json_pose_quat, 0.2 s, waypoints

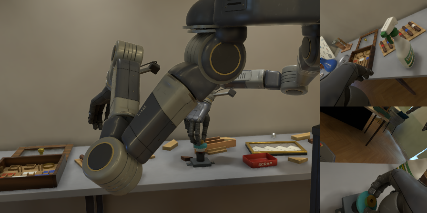R 509 -141 93, 0 0 -100, -27 96 -1, 27, tips 16 26 124, 23 68 125, 6 68 126, -10 41 60, -21 39 55. L 428 259 225, 0 0 -100, -100 0 0, 96, tips 15 12 123, 21 -106 124, 4 -106 125, -13 -107 122, -28 -104 102. Base. Camera -469 762 487, 79 -58 -20, -60 -80 -3
{"right": {"position": [0.509, -0.141, 0.093], "rotation": [0.001, -0.138, 0.990, -0.002], "gripper": 0.027, "thumb": [0.016, 0.026, 0.124], "index": [0.023, 0.068, 0.125], "middle": [0.006, 0.068, 0.126], "ring": [-0.010, 0.041, 0.060], "little": [-0.021, 0.039, 0.055]}, "left": {"position": [0.428, 0.259, 0.225], "rotation": [0.001, 0.707, -0.707, 0.000], "gripper": 0.096, "thumb": [0.015, 0.012, 0.123], "index": [0.021, -0.106, 0.124], "middle": [0.004, -0.106, 0.125], "ring": [-0.013, -0.107, 0.122], "little": [-0.028, -0.104, 0.102]}, "base": [0.000, 0.000, 0.000]}

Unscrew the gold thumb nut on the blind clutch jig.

{"right": {"position": [0.509, -0.142, 0.094], "rotation": [0.000, 0.079, 0.997, -0.003], "gripper": 0.026, "index": [0.024, 0.067, 0.125], "middle": [0.006, 0.067, 0.126], "ring": [-0.010, 0.041, 0.065], "little": [-0.021, 0.039, 0.057]}, "left": {"position": [0.429, 0.260, 0.225]}}
